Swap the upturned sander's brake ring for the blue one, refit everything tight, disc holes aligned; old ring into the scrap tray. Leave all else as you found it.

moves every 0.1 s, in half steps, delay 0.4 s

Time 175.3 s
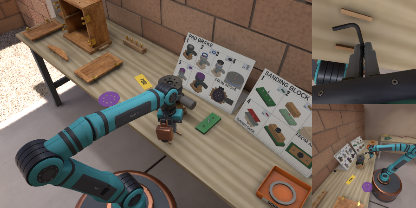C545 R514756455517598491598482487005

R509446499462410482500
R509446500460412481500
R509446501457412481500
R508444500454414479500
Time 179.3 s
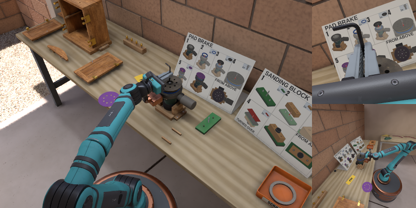C545 R513709506578500562562503422005

hold
hold
hold
R499500502
hold
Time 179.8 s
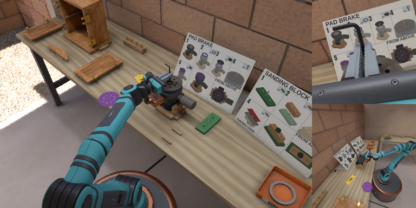C545 R513710507578500563563501422005

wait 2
R500502500
R500506500
R499508502498502499500
R497510500
R497508500
R498508499500500500500
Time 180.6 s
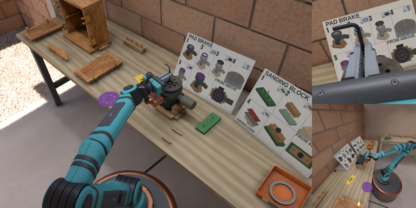C545 R513711507578500563563501422005

hold
hold
hold
R500498500500500500500
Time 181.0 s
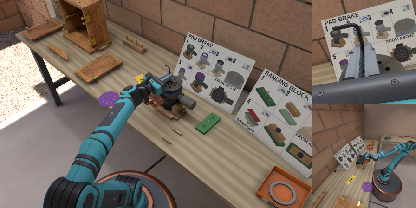C545 R513712507578499562562500422005

hold
hold
hold
R498498499500500500527
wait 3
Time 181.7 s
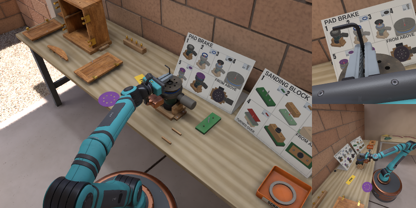C545 R513713507578500562562500422005

hold
R483500486
R464498471502502501500
R457490461510512510500
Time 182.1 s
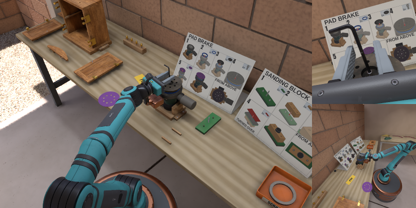C545 R513713507578500562562500422032

R464478459519524521500
R480466464529540535500
R489458467534552545500
R493454467534558553500
R491452467533562559500
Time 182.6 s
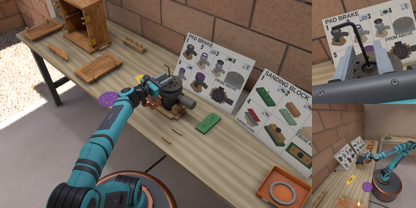C545 R509712503580500560560503420032

R489452467528562565500
R486452466522562568500
R485456472513560572500
R486460479507558575500
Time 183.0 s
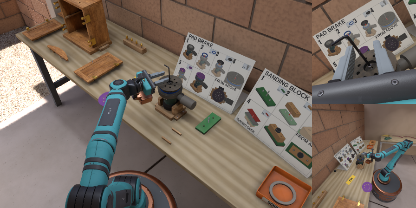C545 R507706497591511539535529411032

R494470498504554578500
R503480518502552581500
R512490536502548582500
R516494550504544585497
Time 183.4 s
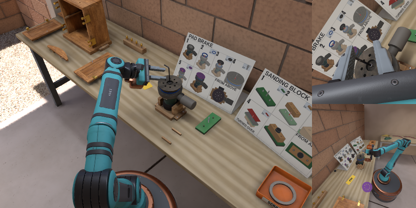C545 R505699492590542513492544411032

R517496557509538584500
R517494558512534583497
R515492554516530574500
R515492549517524566495
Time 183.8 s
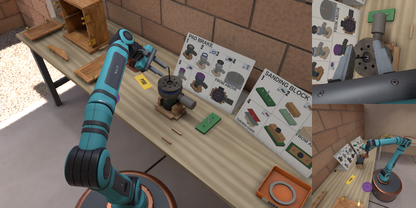C545 R506696495564576492451533419032

R510502535514518548500
R507514522511510532500
R504518511507506516500
hold
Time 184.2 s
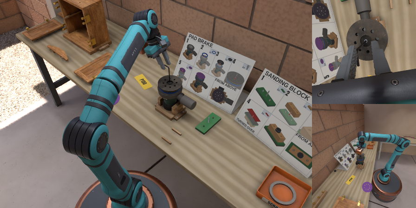C545 R508696504524596489428510432020

hold
hold
R498498499500500500500
hold
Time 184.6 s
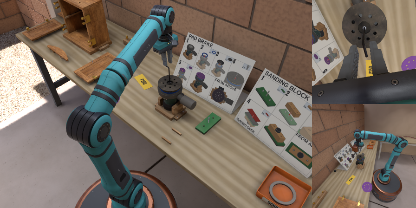C545 R509697508506600494423501437020

R498500499
R500514497499500502500
R501534496499498504500
R502552494
R503564493
R501564493
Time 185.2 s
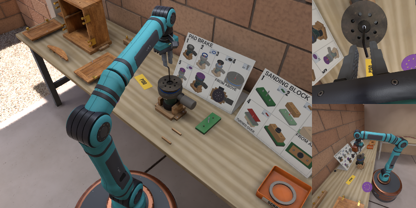C545 R509698508505600494422500437020

R502560494
R501544496
hold
hold
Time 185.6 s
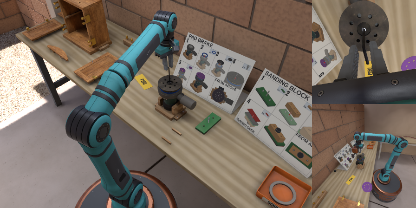C545 R510706507503600493423498436020

R498502499500500500480
hold
R498498499
hold
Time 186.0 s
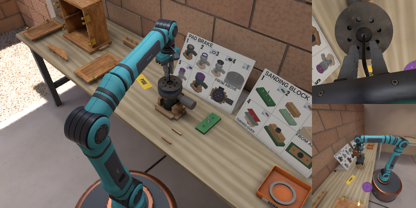C545 R510713507503600493423498436020

hold
hold
hold
hold
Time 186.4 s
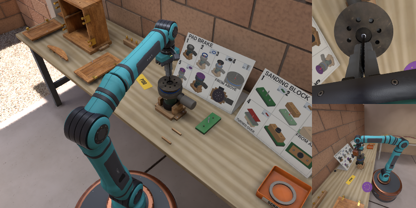C545 R510713507503600493423498436005

hold
R498498496
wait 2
R501498496507500504500
R502498494513506506500
R504498493513542506500
R504498495510584503500
R504498498504618501500
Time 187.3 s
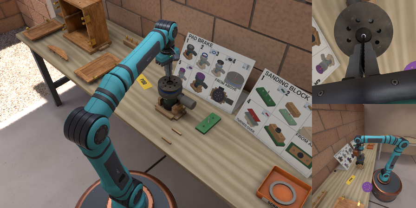C545 R510713507503600494423499436005

R504498498500636500500
R503498497500640500500
R503498496500642498500
R504498496500642498500
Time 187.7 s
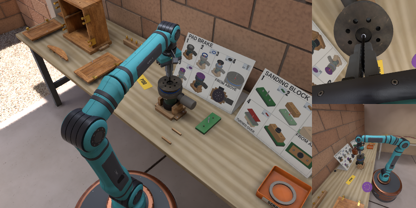C545 R511713506499600500406499465005

R503498495498642498500
R502498495498642501500
R501498494498644501500
R500498494500644500500
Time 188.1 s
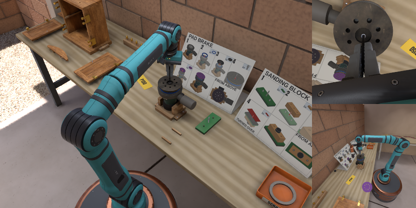C545 R512713506500600501408500538005

R500498493500644500500
R499498493500642500500
R497498493500642500500
R496498494498642500500
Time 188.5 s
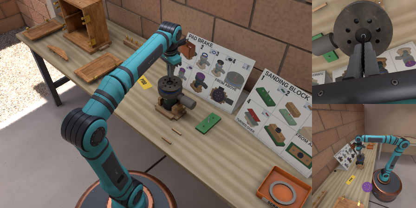C545 R512713506500600501460499592005

R497498494498642500500
R496498495499642503500
R495498496501642502500
R494498497500642500500
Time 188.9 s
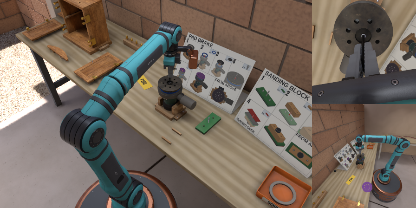C545 R512713505500600501535499594005

R494498498500644500500
R498498499500496500500
hold
hold
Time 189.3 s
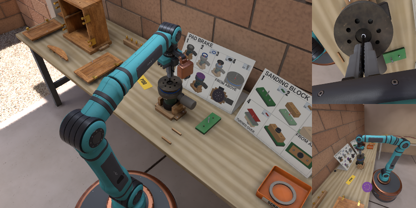C545 R512713504500600500590500544005

hold
hold
hold
R499498497502510501500
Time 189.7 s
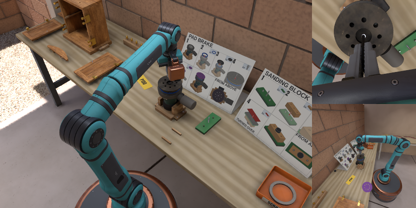C545 R512713504500600500592500538005

R499498497502522501500
R498498499502532501500
R498498499500534500500
R498498499500526500500
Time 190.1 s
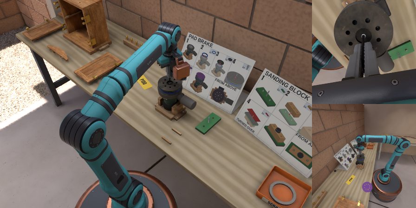C545 R512713504500600500589500545005

hold
hold
hold
hold
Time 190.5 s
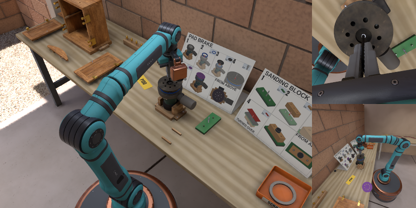C545 R512713504500600500596500529005

R498498499501510498500
R498498499501522498500
R498498499501532498500
R499498498502534500500
R498498498502526500500
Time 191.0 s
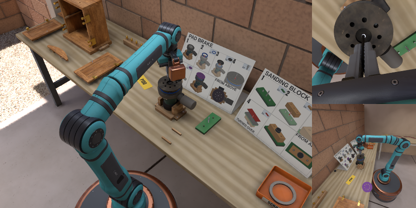C545 R512713504500600500596500527005

hold
hold
hold
hold
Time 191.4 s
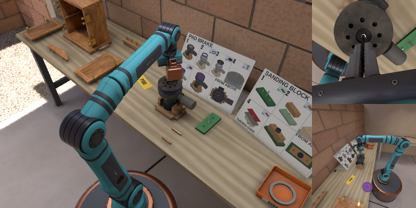C545 R511713504500600500599500512005

R498498498500512500500
R498500498500522500500
R498500498500532500500
R498500498500534500500
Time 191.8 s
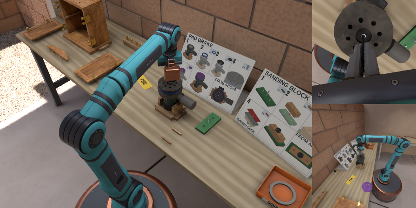C545 R511713504500600501600500507005

R498500498500526500500
hold
hold
hold
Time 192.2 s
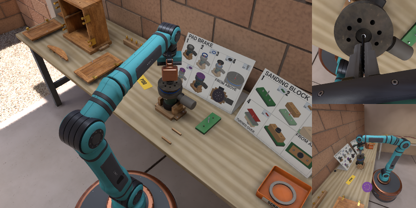C545 R511713504500600501600500494005

hold
R498500498500526500500
R498498498500546500500
R498492498500548500500
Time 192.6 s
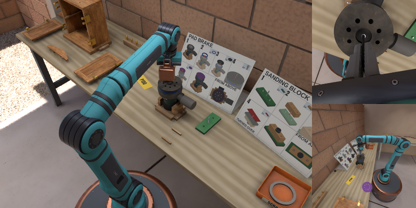C545 R511713504500600501599500487005

R498486498500524500500
R498484501500468500500
R498488501500414500500
R496494501500374500500
R496498501500356498500
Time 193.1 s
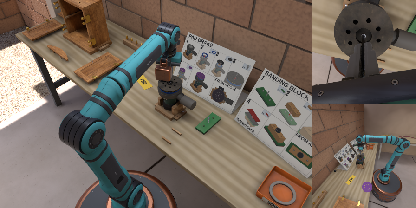C545 R511713504500600500595500468005

R496498502500352498500
R496498501500350498500
R497498501501348498500
R498498499500348500500
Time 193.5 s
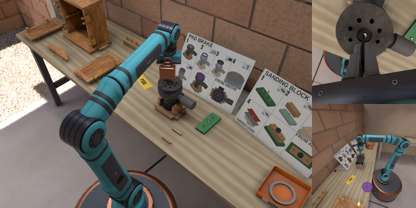C545 R511712505500600500600500509005

R499498499500348500500
R499498498499348498500
R497498499501348497500
R498498498502348498500
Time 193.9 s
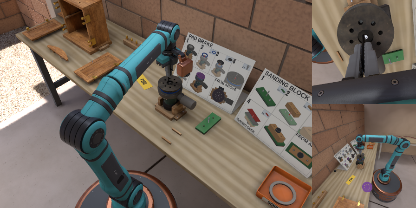C545 R510712505500600500562499578005

R498496498500348500500
R499498498500348500500
R499498497500348500500
R500498497500348500500
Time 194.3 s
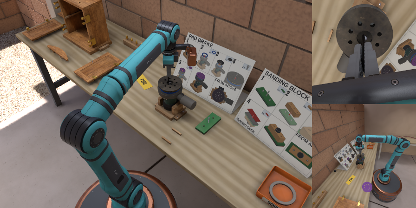C545 R510712505501600500486500599005

R499498498500348500500
R499498498500350500500
R499498498500350500500
R500498498500348500500
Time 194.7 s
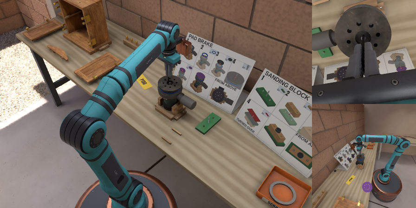C545 R510712505500600500418500557005

R500496498500348498500
R498498499501348498500
R498498499500348500500
R498498499498348499500
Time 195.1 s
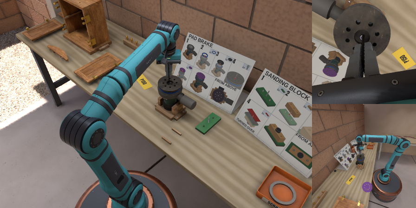C545 R510712505500600501402500480005

R499498498499348498500
R499498498499356498500
R500500498500394500500
R500502498498438500500
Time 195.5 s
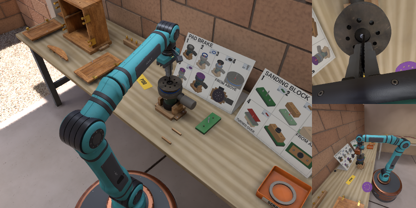C545 R510712505500600501447501415005

R500506498
R498508498
R498508498
hold
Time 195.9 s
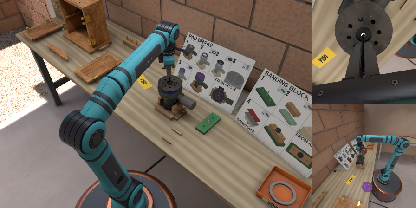C545 R510712505500600501516501401005

hold
hold
hold
R500500500500544500500
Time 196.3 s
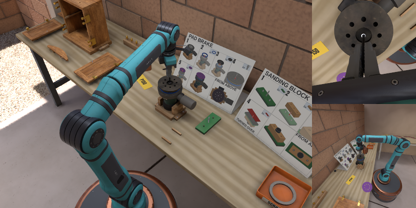C545 R510713505500600500522500402005

R500500502500590500500
R499500504502630500500
R500500504502646500500
R500500504502652500500
R503500503502652499500
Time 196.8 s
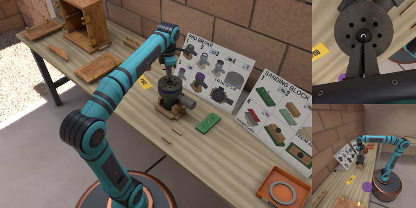C545 R510713505500600500506500400005

R504500502502654499500
R504500502501652499500
R504500501501654498500
R505500498503652499500
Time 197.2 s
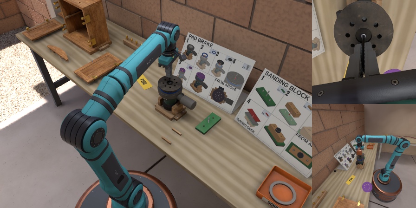C545 R510713506500600500434500425005

R505500497502654500500
R504500496502654500500
R503500495500654500500
R502500495500652500500
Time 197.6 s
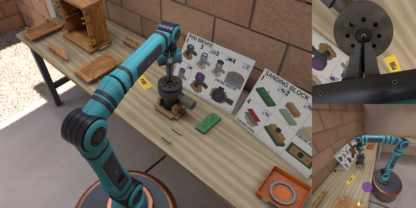C545 R511713506500600500400500497005

R501500494500652500500
R501500493500652500500
R500500493500652500500
R500500494500652500500
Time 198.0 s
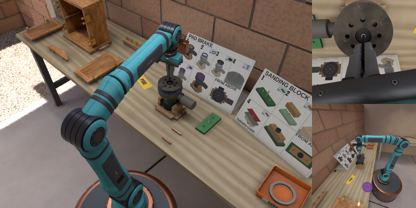C545 R512713506500600501429499571005

R499500494500654500500
R498500494500654500500
R497500495500654500500
R496500495500652500500
